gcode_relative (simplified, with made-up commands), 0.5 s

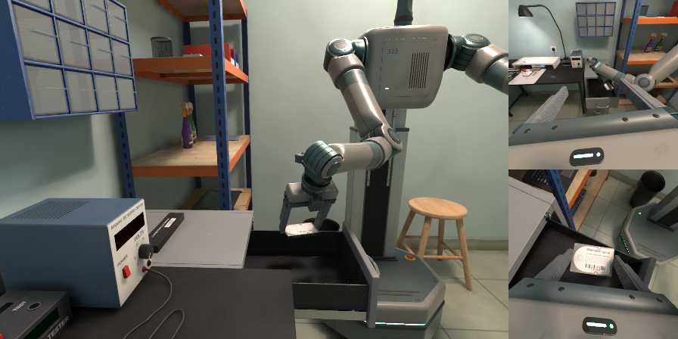R 506 -415 711, -47 -15 -87, -30 96 0, 99. L 666 73 1102, -3 -95 -32, -99 -1 12, 128. Camera 1278 -481 1076, -97 -8 -24, -8 100 -2

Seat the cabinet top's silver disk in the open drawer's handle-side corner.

T1 G91 G1 X-10.6 Y37.4 Z-67.6 A0.4 B0.1 C-11.7 S89.2
